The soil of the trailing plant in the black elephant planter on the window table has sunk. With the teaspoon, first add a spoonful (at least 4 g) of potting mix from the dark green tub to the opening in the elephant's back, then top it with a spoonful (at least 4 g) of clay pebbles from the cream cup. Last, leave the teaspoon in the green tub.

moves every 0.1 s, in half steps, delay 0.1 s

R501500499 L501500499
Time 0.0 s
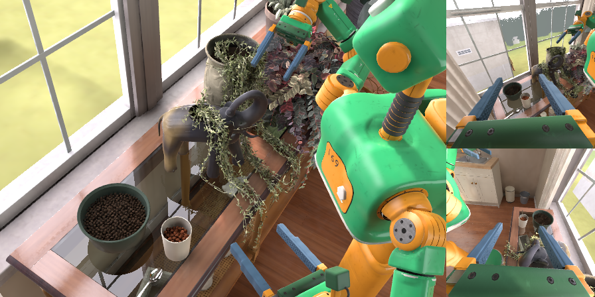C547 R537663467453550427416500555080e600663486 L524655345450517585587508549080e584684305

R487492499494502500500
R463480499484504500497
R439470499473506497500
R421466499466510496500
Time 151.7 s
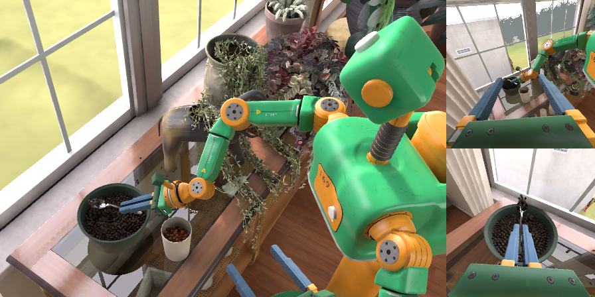C547 R448744416413549504505500600006e520683449 L524672344450517585587508549080e585701305

hold
hold
hold
hold
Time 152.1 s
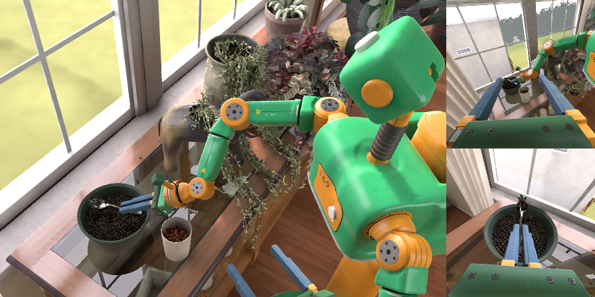C547 R448744416413549504505500600006e520683449 L524672344450517585587508549080e585701305

hold
hold
hold
hold
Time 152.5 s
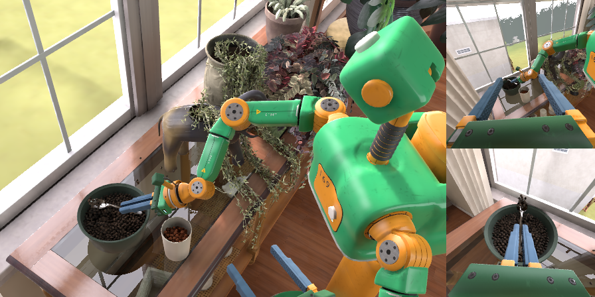C547 R448744416413549504505500600006e520683449 L524672344450517585587508549080e585701305

hold
hold
hold
hold
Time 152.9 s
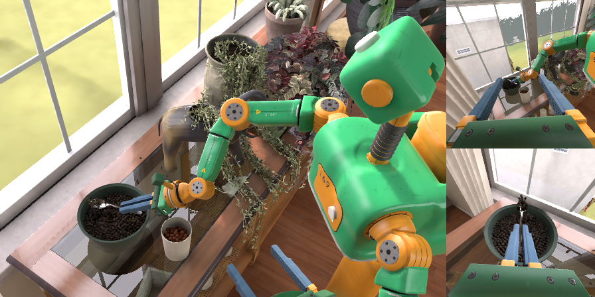C547 R448744416413549504505500600006e520683449 L524672344450517585587508549080e585701305

hold
hold
hold
hold
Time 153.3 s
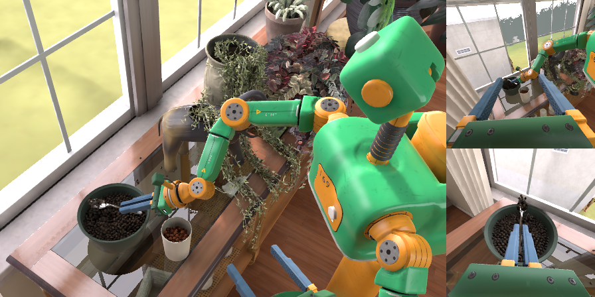C547 R448744416413549504505500600006e520683449 L524672344450517585587508549080e585701305

hold
hold
hold
hold
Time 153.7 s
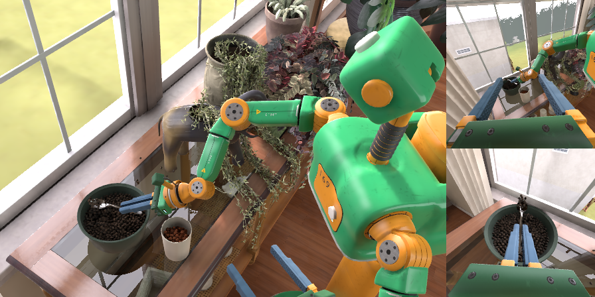C547 R448744416413549504505500600006e520683449 L524672344450517585587508549080e585701305

hold
hold
hold
hold
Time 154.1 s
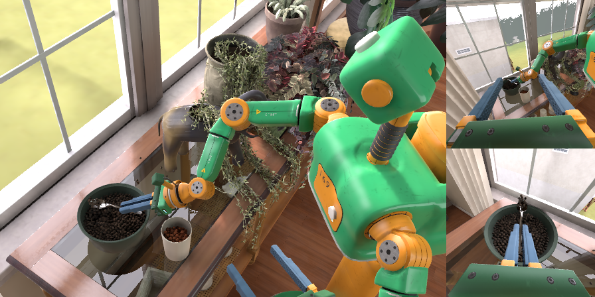C547 R448744416413549504505500600006e520683449 L524672344450517585587508549080e585701305

hold
hold
hold
hold
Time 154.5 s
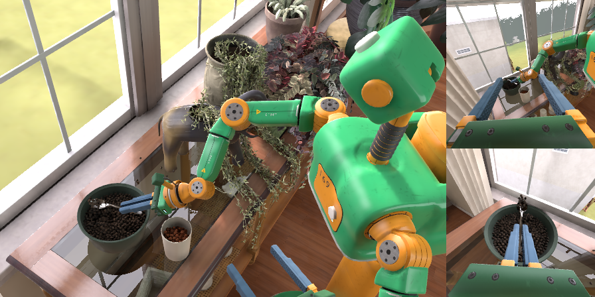C547 R448744416413549504505500600006e520683449 L524672344450517585587508549080e585701305

hold
hold
hold
hold
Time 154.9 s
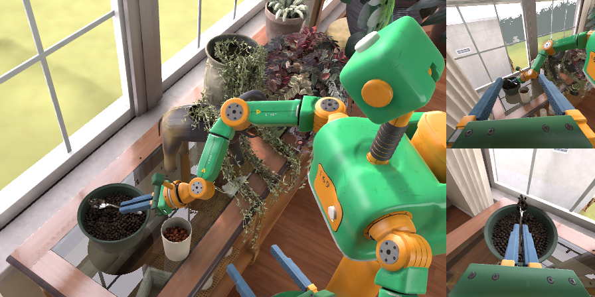C547 R448744416413549504505500600006e520683449 L524672344450517585587508549080e585701305

hold
hold
hold
hold
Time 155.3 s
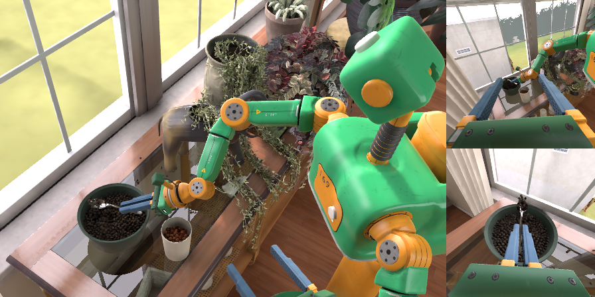C547 R448744416413549504505500600006e520683449 L524672344450517585587508549080e585701305

hold
hold
hold
hold
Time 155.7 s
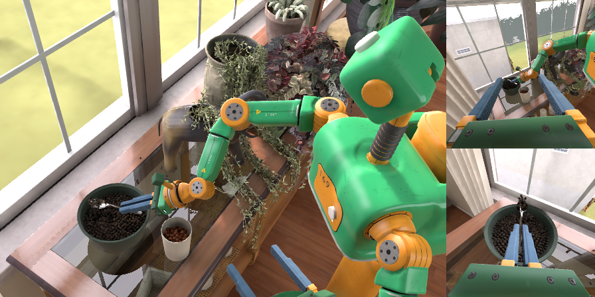C547 R448744416413549504505500600006e520683449 L524672344450517585587508549080e585701305

hold
hold
hold
hold
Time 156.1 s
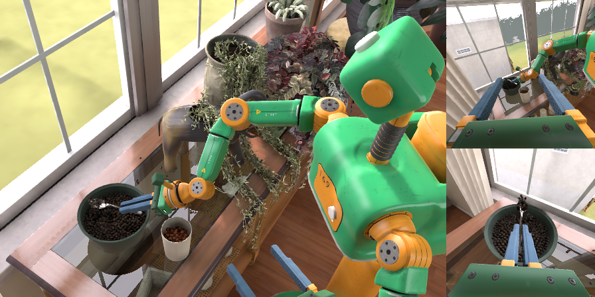C547 R448744416413549504505500600006e520683449 L524672344450517585587508549080e585701305

hold
hold
hold
hold
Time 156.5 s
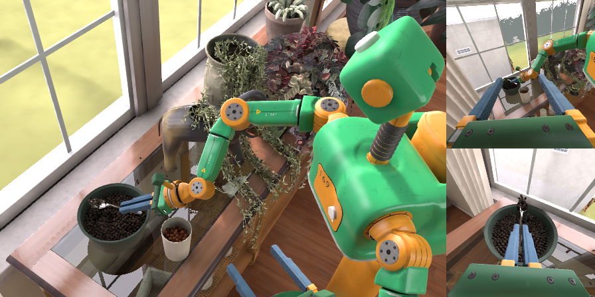C547 R448744416413549504505500600006e520683449 L524672344450517585587508549080e585701305

hold
hold
hold
hold
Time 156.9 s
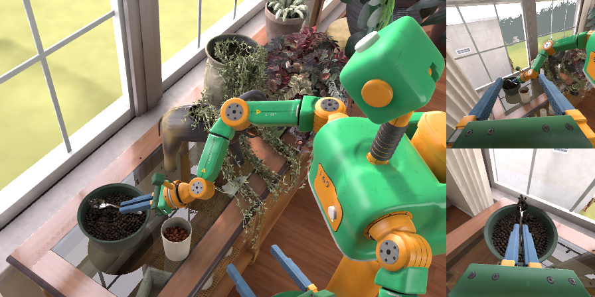C547 R448744416413549504505500600006e520683449 L524672344450517585587508549080e585701305

hold
hold
hold
hold
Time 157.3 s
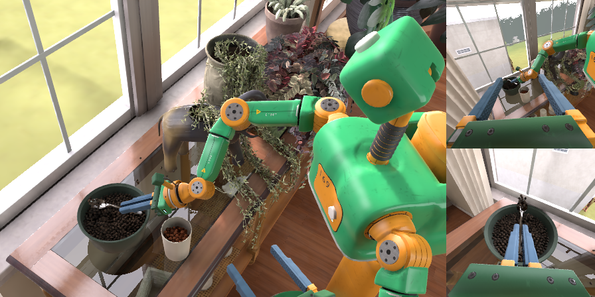C547 R448744416413549504505500600006e520683449 L524672344450517585587508549080e585701305

hold
hold
hold
hold
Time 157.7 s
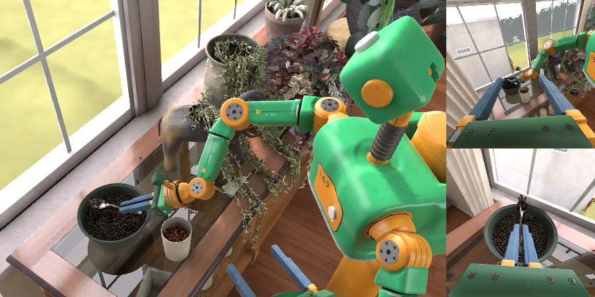C547 R448744416413549504505500600006e520683449 L524672344450517585587508549080e585701305

hold
hold
hold
hold
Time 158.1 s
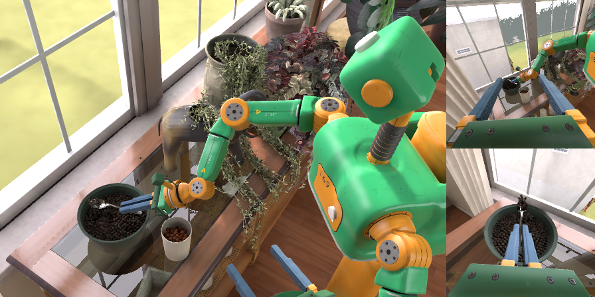C547 R448744416413549504505500600006e520683449 L524672344450517585587508549080e585701305

hold
hold
hold
hold
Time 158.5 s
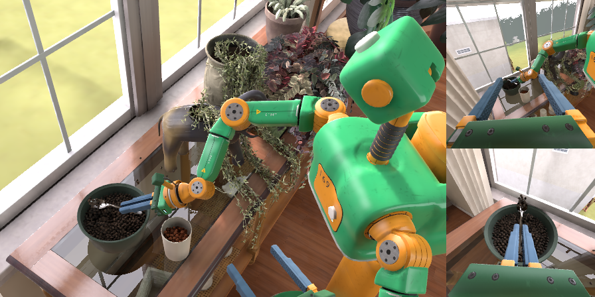C547 R448744416413549504505500600006e520683449 L524672344450517585587508549080e585701305

hold
hold
hold
hold
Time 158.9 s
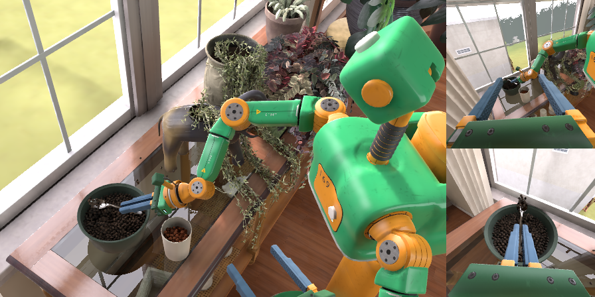C547 R448744416413549504505500600006e520683449 L524672344450517585587508549080e585701305

hold
hold
hold
hold
